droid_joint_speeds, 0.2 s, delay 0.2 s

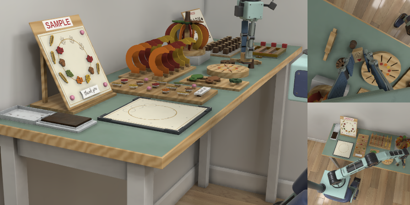R joints 56 62 -1 55 1 63 -99, 399 -553 63, 1 -1 -100, -66 75 -1, 29. Torso joints 335. Base. Camera -104 1221 401, 42 -86 -28, -90 -45 2

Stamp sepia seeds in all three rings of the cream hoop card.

[-0.16, -0.43, -0.02, 0.51, 0.00, -0.09, 0.23, 0.91, 0.000, 0.000, 0.000, 0.00]
